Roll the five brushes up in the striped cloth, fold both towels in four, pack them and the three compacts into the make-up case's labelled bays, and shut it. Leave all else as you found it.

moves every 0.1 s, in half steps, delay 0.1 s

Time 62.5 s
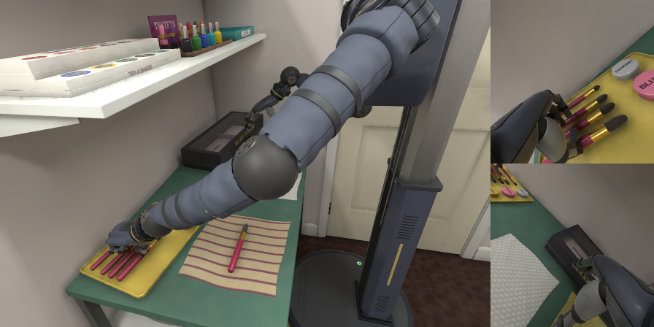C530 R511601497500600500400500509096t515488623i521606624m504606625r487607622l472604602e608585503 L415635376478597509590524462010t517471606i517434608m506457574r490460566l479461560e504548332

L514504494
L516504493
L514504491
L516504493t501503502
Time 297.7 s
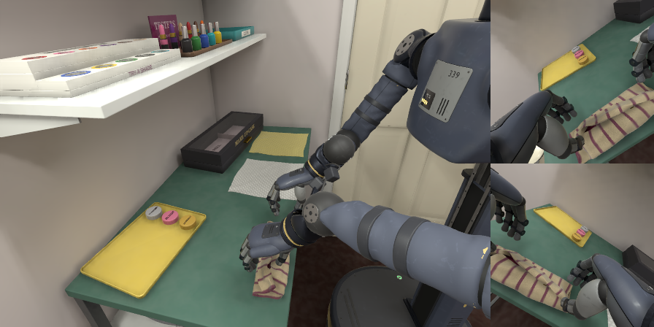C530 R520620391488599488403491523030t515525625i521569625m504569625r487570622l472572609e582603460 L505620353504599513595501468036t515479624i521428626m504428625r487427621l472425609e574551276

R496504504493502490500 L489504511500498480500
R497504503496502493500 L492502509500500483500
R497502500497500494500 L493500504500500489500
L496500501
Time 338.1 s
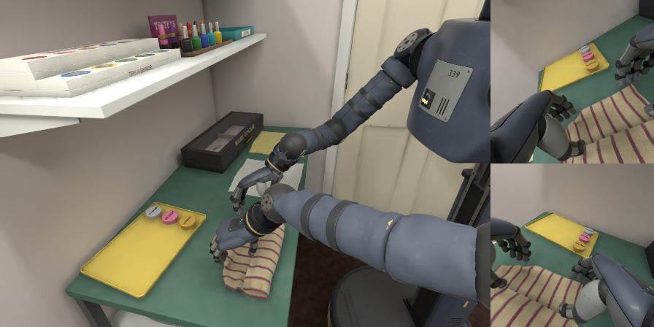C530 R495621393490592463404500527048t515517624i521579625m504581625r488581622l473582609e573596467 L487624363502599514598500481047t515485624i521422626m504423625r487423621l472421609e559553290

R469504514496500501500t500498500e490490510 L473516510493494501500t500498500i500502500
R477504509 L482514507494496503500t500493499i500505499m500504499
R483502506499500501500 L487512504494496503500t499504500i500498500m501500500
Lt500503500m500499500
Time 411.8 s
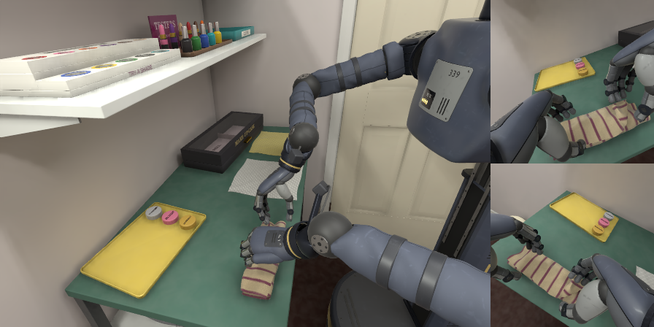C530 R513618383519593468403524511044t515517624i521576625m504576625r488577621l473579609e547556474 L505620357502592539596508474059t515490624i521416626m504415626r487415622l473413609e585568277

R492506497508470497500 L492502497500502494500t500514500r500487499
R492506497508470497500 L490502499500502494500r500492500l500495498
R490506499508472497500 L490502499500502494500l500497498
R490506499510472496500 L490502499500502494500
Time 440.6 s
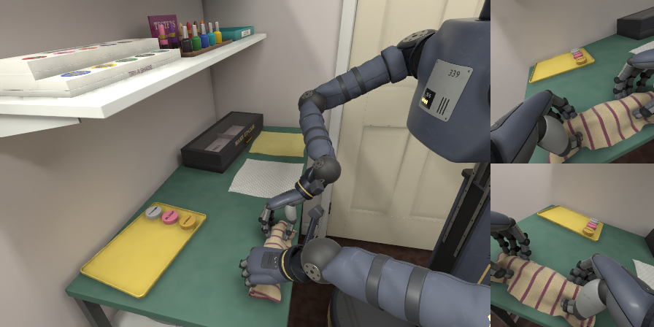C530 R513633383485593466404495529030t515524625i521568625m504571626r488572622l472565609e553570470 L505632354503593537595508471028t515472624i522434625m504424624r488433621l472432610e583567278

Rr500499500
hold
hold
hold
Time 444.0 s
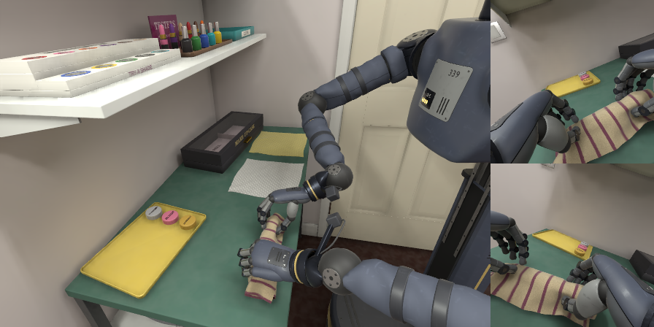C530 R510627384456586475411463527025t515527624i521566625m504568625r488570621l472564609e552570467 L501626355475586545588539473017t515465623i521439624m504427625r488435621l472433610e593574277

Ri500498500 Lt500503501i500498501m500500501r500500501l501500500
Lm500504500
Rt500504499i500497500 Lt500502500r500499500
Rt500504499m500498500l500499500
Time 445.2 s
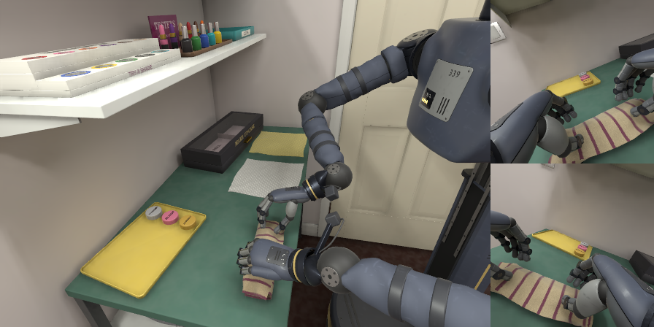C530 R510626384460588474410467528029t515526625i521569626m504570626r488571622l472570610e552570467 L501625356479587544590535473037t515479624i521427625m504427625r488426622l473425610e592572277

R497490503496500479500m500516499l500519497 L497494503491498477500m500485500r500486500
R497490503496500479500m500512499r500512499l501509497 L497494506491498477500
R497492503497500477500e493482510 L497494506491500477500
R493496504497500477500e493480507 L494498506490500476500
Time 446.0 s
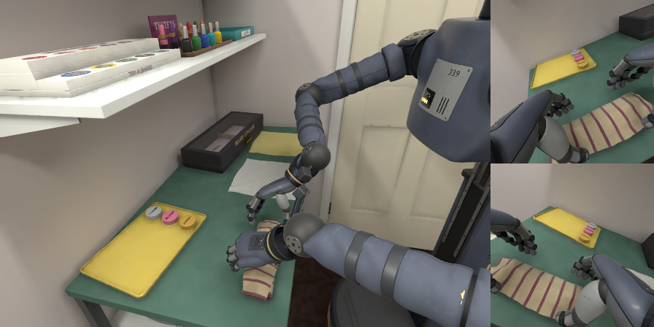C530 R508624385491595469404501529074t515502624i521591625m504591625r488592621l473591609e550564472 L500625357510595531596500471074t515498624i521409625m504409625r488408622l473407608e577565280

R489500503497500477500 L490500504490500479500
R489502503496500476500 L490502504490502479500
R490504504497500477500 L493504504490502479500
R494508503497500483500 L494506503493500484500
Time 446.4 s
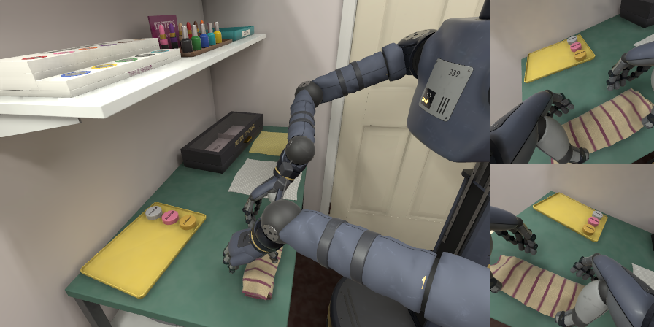C530 R506625386508594466406518529074t515502624i521591625m504591625r488592621l473591608e550563472 L498625358525594524594482471074t515498624i521409625m504409625r488408622l473407608e570565286

R499510501496500487500 L499510501494500489500
R501512499497500489500e499498499 L500514500496500490500
R500512500497500489500 L500512500497500489500
R499514499497498489500 L500512500497500489500
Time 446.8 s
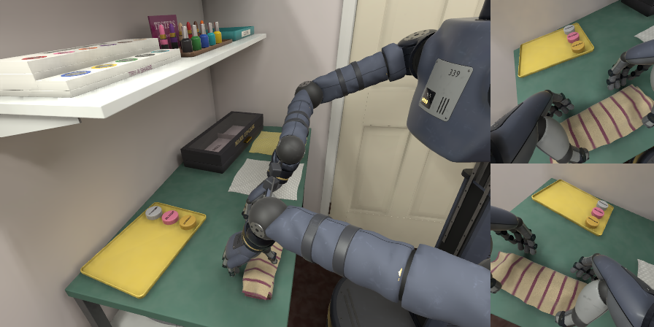C530 R506627386518591464408529528074t515502624i521591625m504591625r488592621l473591608e550563471 L498628358535592520592471472074t515498624i521409625m504409625r488408622l473407608e565566290

R499514501497500489500 L500514500497500489500
R500514500497500489500 L500514500496500490500
R500512500497500492500 L500512500496500490500
hold
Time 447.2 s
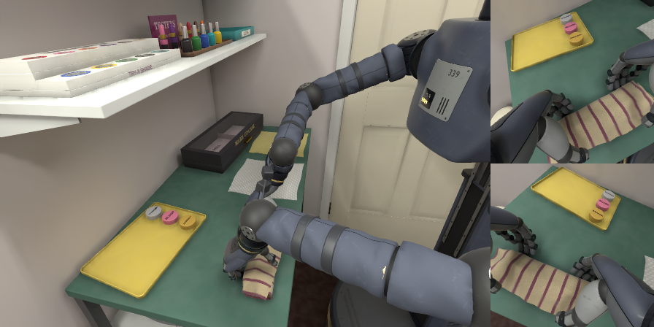C530 R506630386525589462411537527074t515502624i521591625m504591625r488592621l473591608e550564470 L498630358542589518589463473074t515498624i521409625m504409625r488408622l473407608e563566293

R501502501499500499500 L499502501
hold
Lr500499500
hold
R500500500t500502500i500498500m500498500r500498500l500498501 Lt500498500i500503500m500502500r500501500l500502501
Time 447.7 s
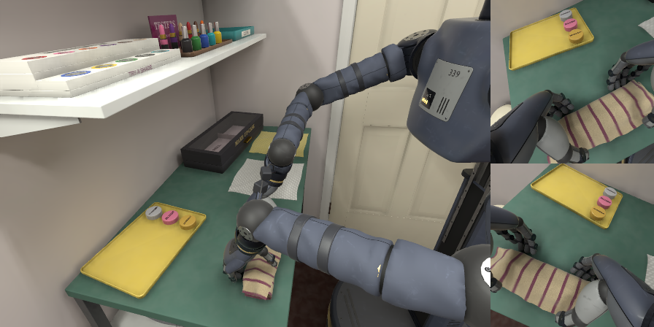C530 R506631386526588461411537527074t515502624i521591625m504591625r488592621l473591608e550564471 L498631358542589518589463473074t515498624i521409625m504409625r488409622l473407608e562566294

R500500500500500497500t500511500i500489500m500490500r500489500l500490501 L501500499500500497500t500490500i500511500m500510500r500510500l500510501
R501498499t500513500i500487500m500488500r500487500l500489501 L503498500499500496500t500488500i500513500m500512500r500512500l500512501
R501498499499500496500t500507500i500493500m500492500r500492500l500494500 L503498500499500496500t500488500i500506500m500511500r500511500l500505500
R503500497497500494500t500505500i500498500m500499500r500495500l500498499 L504498499499500496500t500496500i500505500m500505500l499503500
R504500499499500493500i500497500m500497500r500497500 L504500496499500493500t500497500m500503500
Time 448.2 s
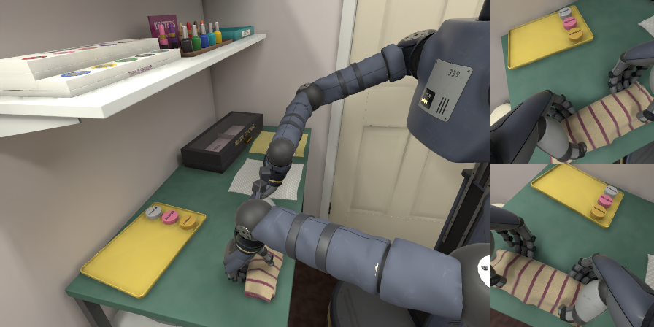C530 R507630386528588461412540526052t515513624i521580625m504581625r488581621l473581610e550565470 L499630357545588517588460474051t515486624i521420625m504421625r488421622l473418609e562566294

R504500499500500494500t500499500i500499500m500499500r500496500l500497500 L504500499499500493500t500499500i500502500m500501500r500505500l500507500
R501500499499500496500t500505500i500496500m500497500r500495500l500496500 L504502499499500496500t500501500r500502500l500502500
R503502500497500494500t501511499i500493500m500496500r500495500l500495500 L504502499499500496500t500498500i500502500m500501500r500505500l500505500
R504502499497500494500t501515498i500492499m500495499 L506502497497500494500t500499500i500501500r500501500l500499500
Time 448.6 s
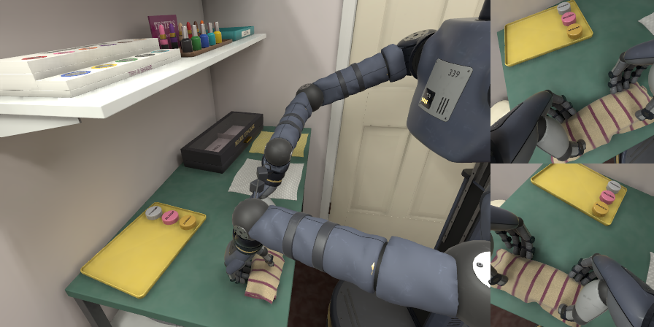C530 R507630385531586460414543526050t515514624i521578625m504579625r488577621l473578609e550565470 L499630357548586516586457474048t515485624i521422625m504422625r488424622l472422609e561566295

R504500499499500496500t500498500i500501500m500499500r500499500l500501500 L504500499497500494500t500496500i500501500r500503500l500503500
R504502499501500504500r500504500l500505500 L504502499501500504500t500499500r500496500l500497500
R507502499506500517500t499491501 L507504499506500517500l500497500
R508504497507500524500r500503500 L510504496507500524500t500501500
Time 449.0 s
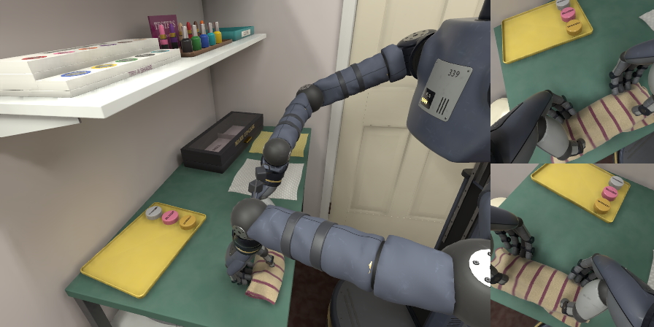C530 R508631385533585459414545526041t516520624i521575625m504577625r488575621l473577609e550565470 L500631357549586515586455474045t515483624i521423625m504423625r488426622l472424609e561566295

R508504497507500527500 L508504497509500525500m500499500r500499500
R507506499507500527500e499500499 L508506497509500525500e535498467
R507506499509500525500 L507506499507500527500
R507506499509500525500 L507506499509500528500
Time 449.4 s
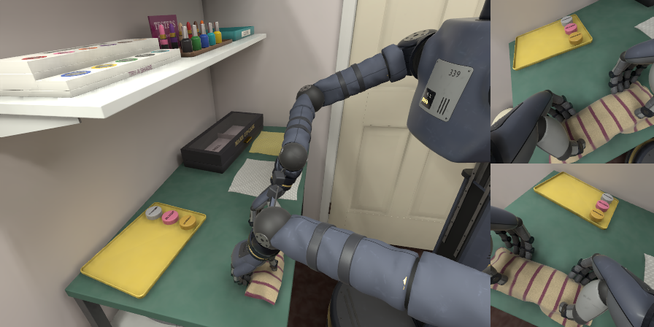C530 R509632385516592464408527528046t515516624i521577625m504577625r488578621l473580609e551566471 L501632356533592521592473472046t515483624i521423625m504423625r488422622l472420609e568567288

R508506497507500527500 L507506499510500527500
R507506499509500528500 L507506499509500525500
R506508497507500527500 L507508499509500525500
R504508499506500517500 L504508499504500518500
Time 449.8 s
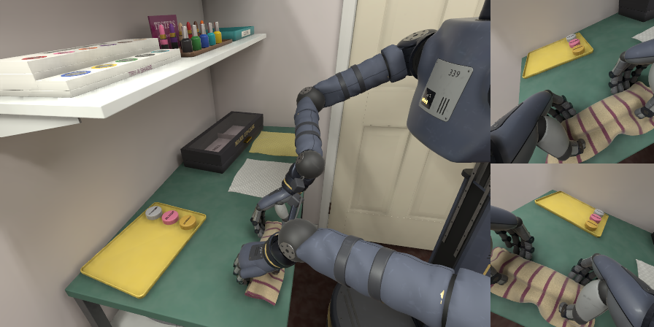C530 R510633385497595470404506529046t515516624i521577625m504577625r488578621l473580609e551567469 L502633356514595526596494471046t515484624i521423625m504422625r488422622l472420609e576568283

R501510501504500507500 L503512500501500507500
L497512500
Rt498502500 Lt498499500
R496508501500502500500t498503500
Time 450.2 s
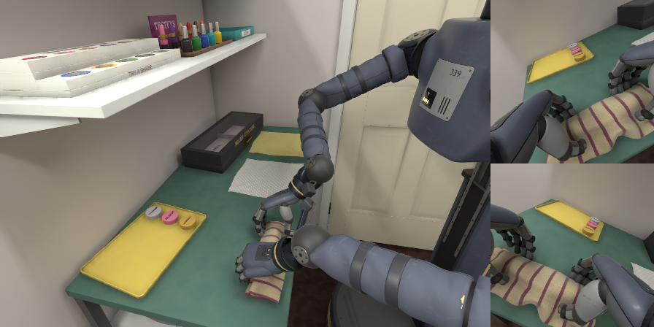C530 R511633384489596472404498528048t516514624i521577625m504577625r488578621l473580609e552569468 L502633356506596529596502471047t517485624i521423625m504422625r488422622l472420609e579568281

Rt498505500 Lt498497500
Rt498505500 Lm500501500
Lt498496500
Rt498505500 Lt498495500
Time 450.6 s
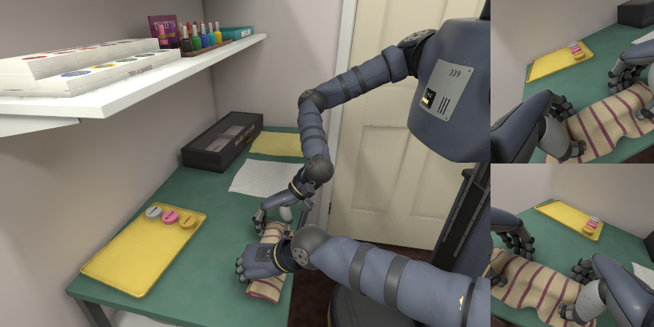C530 R510633384489595472404498529048t516515624i521577625m504578625r488578621l473580609e552569468 L502634356506596529596502471048t515486625i521423625m504422625r488422622l472420609e579569281

hold
hold
Lt499495499
hold
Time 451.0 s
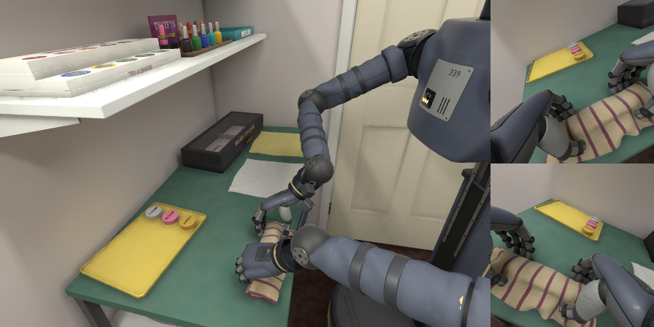C530 R510634384489595472404498529046t515517624i521577625m504578625r488578621l473580609e552569468 L502633356506596529596502471047t515485625i521423625m504422625r488422622l472420609e579569281

hold
Lt499496500
Lm500502500
Rm501498500
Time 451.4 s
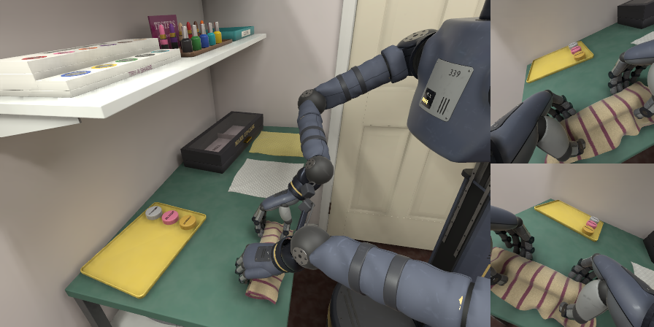C530 R510634385489595472404497529046t514517625i521578625m504578625r488578621l473580609e552569468 L502634356506596529596502471047t515484624i521423625m504422625r488422622l472420609e579569281

hold
Rr500499500
Lm500502499
Rt500503500
Lt499495500
Rm499497499r499498500
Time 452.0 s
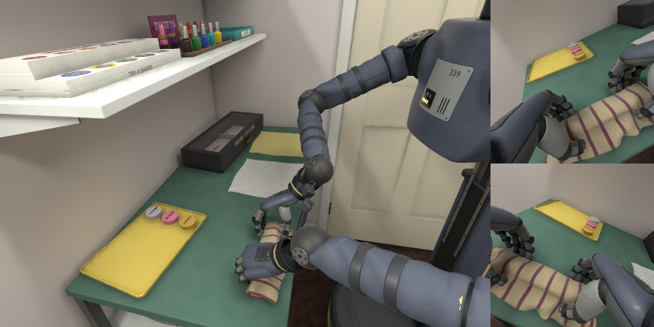C530 R510634385489595472404497529047t515516625i521578625m505578626r488578621l473580609e552569468 L502634356506596529596502471046t515484624i521423625m504422625r488422622l472420609e579569281

hold
Lm500502500
Rt500504499
Rt500502499i500502500m500499500r500501500l500502500 Lt499497499i500498500m500501500r500498500l500498500
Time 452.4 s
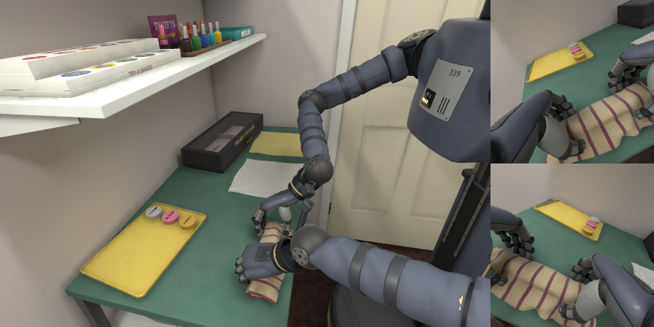C530 R510634385489595472404497529047t515516625i521578625m504578625r487578622l473580609e552569468 L502634356506596529596502471046t515484625i521423625m504422625r488422622l472420609e579569281

R501498499499500493500t500494499i500509500m500508500r501508500l500508500e496490501 L500500500499498493500t499505500i500491500m500493500r500491500l500492500
R504492499496500482500t500492500m500509500r501510500e494486509 L503494500494498483500t499506500m500491500r500492500
R506490497494500483500t500491500m500509500r501509500e496488507 L503492500494500483500t499508500m500491500
R507496499497500489500t500495500m500503500r500503500 L504494499497502489500t500505500m500496500
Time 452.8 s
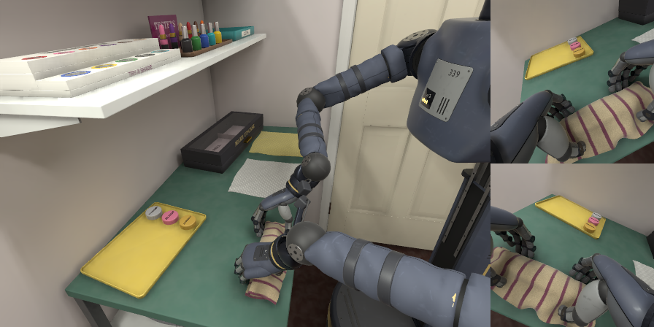C530 R511633384496595470404505529060t515510624i521585625m504585625r488586622l472588609e551567469 L503633356513596526596495472058t514488625i521415625m504415625r488415622l472412609e577568282

R507498499l500501500 L507498499500500497500t501503500m500499500
R507502499500500503500 L507502499500500503500m500501500
R506504497501500507500 L506504500501500507500
R504508499504500510500 L504508499503500511500m500501500
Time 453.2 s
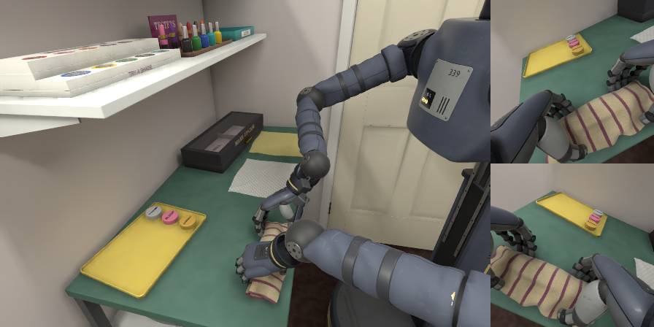C530 R512633384498595470405507529064t515507624i521586625m504587625r487587622l472589609e551567469 L504633356515595526596493471063t515492625i521414625m504413625r488414622l472412609e577567282

R504508499504500513500 L504508499504500513500
R504510499503500514500 L504508499504500513500
R503506500503500511500 L501506499503500511500
R501504501
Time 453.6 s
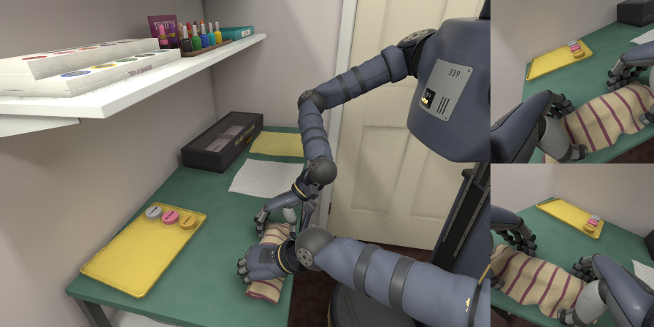C530 R513634384488596473404497529064t515507624i521586625m504587625r487587622l472589609e552569467 L504635355505596529596504471063t515492625i521414625m504414625r488414622l472412609e581569280

L501502501501500501500
hold
Rm501499500
L500500500
Rt500503500i500498500m500498500r500498500l500498500 Lt500499500i500502500m500502500r500501500l500501500
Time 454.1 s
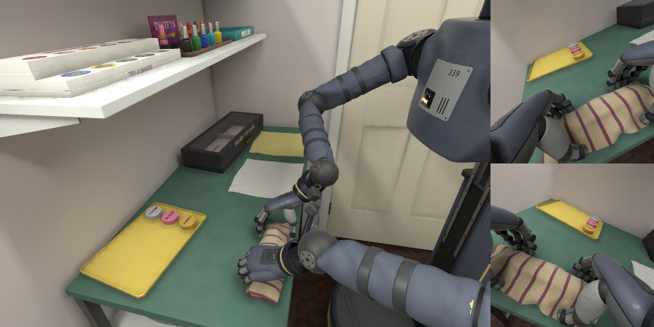C530 R513635384488596473404496529064t515507624i521586625m504587625r487587622l472589609e552569467 L505635356505595529596504471063t515492625i521414625m504414625r488414622l472412609e581569280

R497500500t500512500i500490500m500490500r500490500l500490500 L499500501t500491500i500510500m500510500r500510500l500510500
R496500501t500513500i500488500m500488500r500488500l500488500 L496500501t500489500i500512500m500512500r500512500l500511500
R496500501t500512500i500488500m500488500r500488500l500489500 Lt500489500i500512500m500512500r500512500l500510499
R496500501t500498500i500488500m500488500r500488500l500489500 L497502500t500499500i500512500m500513500r500512500l500510500
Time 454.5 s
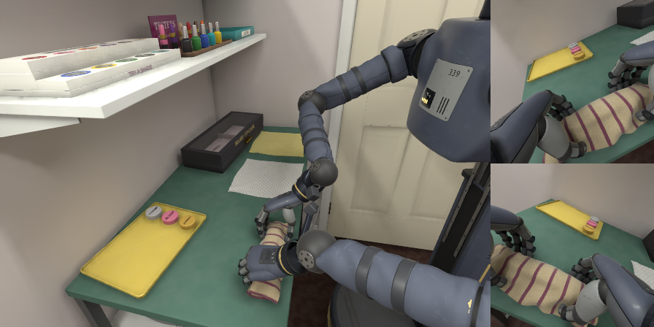C530 R512634384488595473404496529049t515514624i521578626m504578625r487578622l472578609e552569467 L504634356505595529596504471051t515488625i521423625m504422626r487423622l472422610e581569280

R493504501t500499500i500494500m500499500r500499500 L496504501t500501500i500501500m500504500r500506500l500504500
R493506501t500507499i500497499m500498499r500498499l500497500 L494504503t500493499i500503499m500503498l500503500
R496504501t500513499i499498499m500499499r500497499 L496504501t500488499i500503499m500502498
R494502503r500498500 L496502501
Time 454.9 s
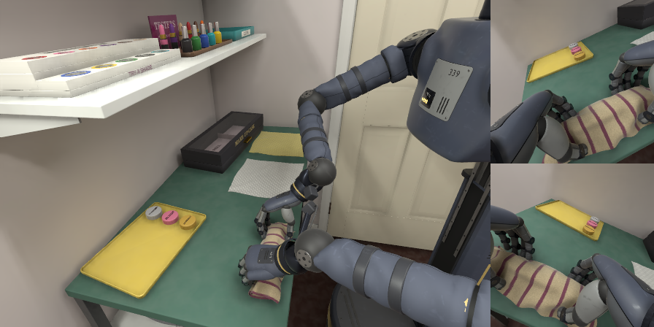C530 R511634384488596473404496529048t515511624i521573625m504575625r487575622l472571609e552569467 L503634356505595529596504471049t515490625i521427625m504425625r487431622l472429609e580569281

Rr500499500 L493502501
R492504503r500499500 L493504501r500501500l500501500
R490504504 L493504501500500500500
R489504503 L490504501
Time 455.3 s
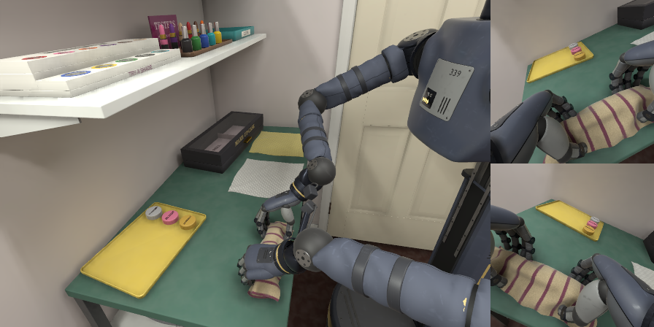C530 R511634384489596473404497528046t515512624i521573625m504574625r487574622l472571609e552569468 L503634356505595529596504471048t516490624i521427625m504425625r487431622l472429609e580569281

hold
R492506503500500500500t500511499 L493506501
Rt500512499i500496499m500498499r500498500l500499500
Rt500514499m500497499
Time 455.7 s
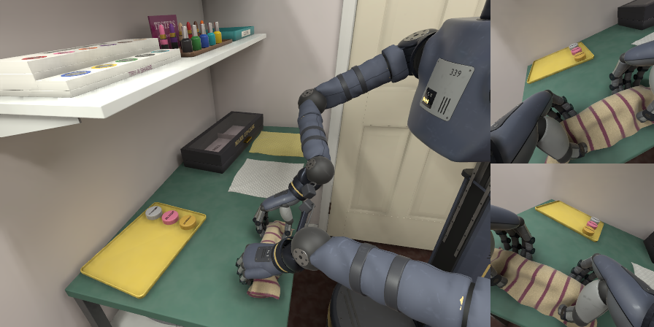C530 R510634384489595472404497528045t515514624i521573625m504574625r487574622l472571609e552569468 L502634356505595529596504471047t516489624i521428625m504425625r487431622l472429609e579569282

Rt500514499i500495499 Lt500489499m500503499r500501500
Rt500515498i500495499m500497499r500497499
Rt500516498i500494499m500496499 Li500503500m500503500
Rt500517498i500493499
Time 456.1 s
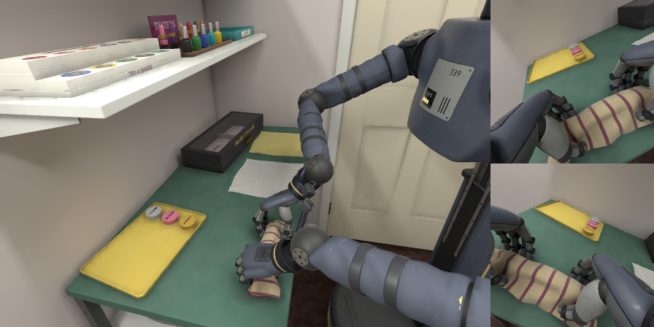C530 R510634384489595472404497528041t516516624i521571625m504574625r487574622l472570609e552568468 L502634356505595529596504471046t516488624i521428625m504426625r487432622l472429609e579569282

Rm500495499l500499500 Li500503500m500504500l500501500
Rt500515498r501498500 Lt499489499i500504499r500501500l500502500
Ri500494499 Lt499488499i500504499m500505499
Rt500516498m500494499l500499500 Lt499487499i500504499r500501500
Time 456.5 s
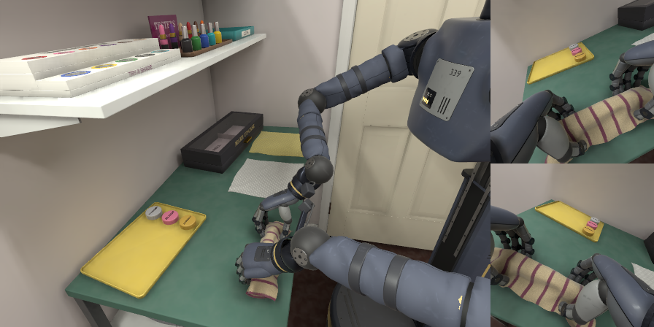C530 R510633385489595472404497528040t516517624i521570625m504574625r487575622l472570609e552568468 L502633357505595529596504471043t516486624i521431625m504426626r487433622l472431609e579569282

Lt499486499m500505499
Lt499485498i500504499m501506498r500501500
Rt500516497i500494499m500493499r500497499l500499500 Lt499484498i500505499m501507499l501501500
L499514499499500499500t499484498i500505500r500502500l501502500
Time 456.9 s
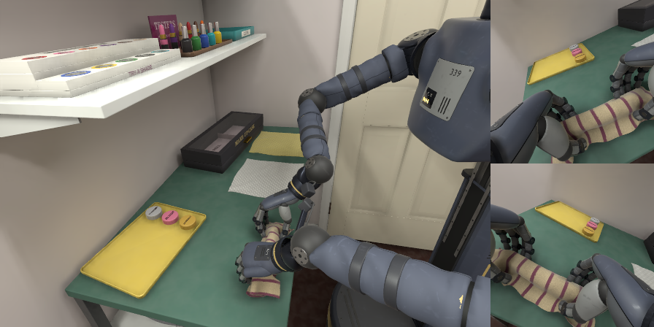C530 R510633384489595472404497528036t517519624i521568625m504573625r488574622l472569609e552568468 L502633357505595529596504471036t517481624i521433624m504428625r487433622l472431609e579569282

Rt499511498i500497499m500495499l500498500 Lt499491499i500502500
Rt498508499i500499500m500496499r500499500 Lt498494499i500501500r500502500l500502500
R496508501500502492500t498506499i500501500m500498499r500501500l500501500 L501510499496500490500t498495499i500497500m500503499r500499500l499499500
R499502501496502479500t497501500i500507501m500503500r500505500l500509500e494488506 L503504497493500479500t498500500i500491501m500497500r500491500l499491501
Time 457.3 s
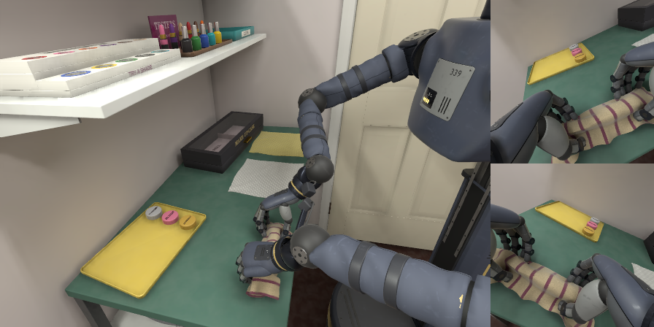C530 R511633384490595472404498528037t518518624i521567625m504572625r488573621l472567609e552568468 L502633357506596529596503471035t517481624i521435624m505428626r487435622l473434609e579569282

R499500501493500470500t497495500i500513501m500508500r500508500l500515500 L503500497491500469500t499505500i500486501m499492500r500486500l500487500
R499496501491500469500t498492501i500512501m500508500r500507500l501514500 L503498500490500468500t499508501i500487501m499491500r500489500l500485500
R499492501490500470500t499493500i500508500m500507500 L501494501490500468500m499492500r500490500
R499490501490500470500t500497500m500503500r500502500 L499492501490500468500i500496500m500496500
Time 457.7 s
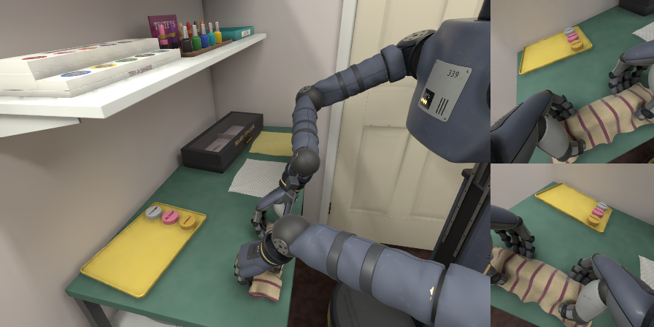C530 R511633384510594467406520528051t515514625i521579626m504580625r488581621l472582610e551566470 L503633356526594523594481472050t515486625i521421626m504420625r487423622l472419610e573567284

R496492501491500472500 L496494501491500472500t500501500m500499500e459490530
R493496501491500475500 L493496501493500476500m500501500
R494498500494500480500 L493498501494500480500
R497498500496500487500 L497498503496500487500m500502500
